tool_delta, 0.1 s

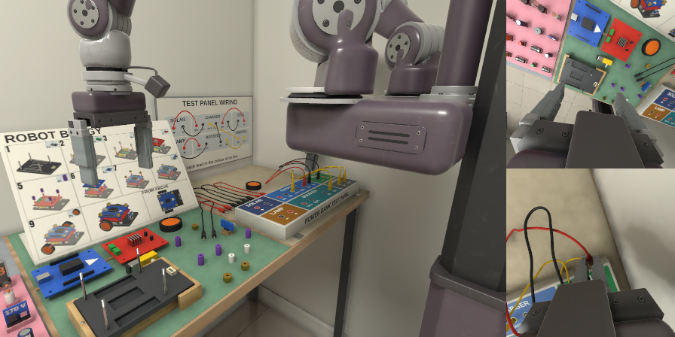R 231 295 1058, -7 98 20, 80 -6 60, 11. L -221 125 438, -1 100 0, 47 0 88, 94. Base. Camera 358, 0 27 96, 100 -1 0

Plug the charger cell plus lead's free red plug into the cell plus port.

R494500497500500500497 L500500500500500500500 B500500500
